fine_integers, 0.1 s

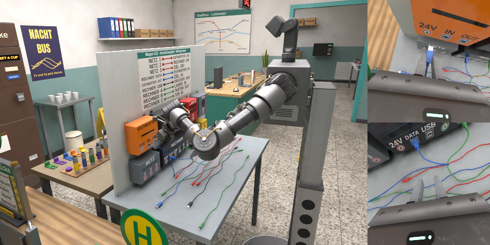R 524 71 959, 58 -19 -79, -30 -95 1, 27. L 632 314 1110, 60 -7 -80, -11 -99 0, 15. Base. Camera 42 1335 1622, 37 -87 -32, -92 -38 -3
52374,7102,95902,28474,-4327,9704,2674,63173,31396,110964,29366,-1687,9912,1474,0,0,0

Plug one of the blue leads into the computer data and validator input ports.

52454,7015,95853,28500,-4306,9695,2674,63529,30684,110674,29371,-1702,9911,38,20,0,-5
